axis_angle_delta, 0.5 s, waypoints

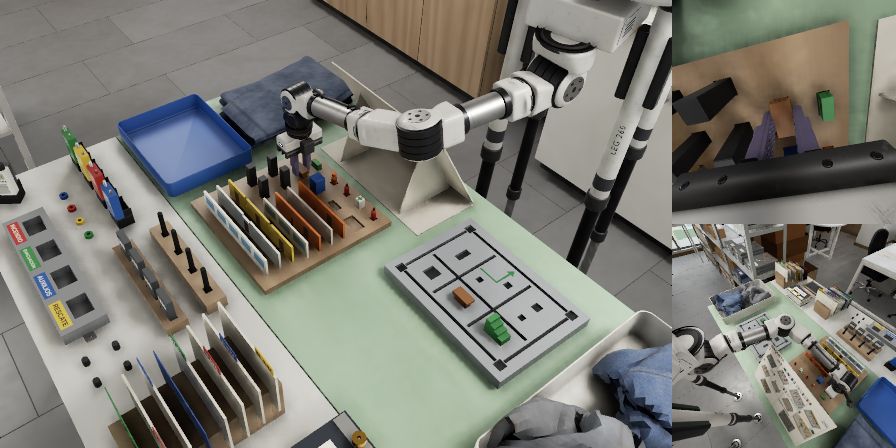R 560 -488 38, 0 -1 -100, -97 24 0, 23. Base. Camera 1493 402 1138, -54 -45 -71, -64 77 0

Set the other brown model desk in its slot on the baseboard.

position: 0.6 2.8 6.7; rotation: -0.01 -0.01 1.00 8.3; gripper: 0.1
base: 0.1 0.0 0.0
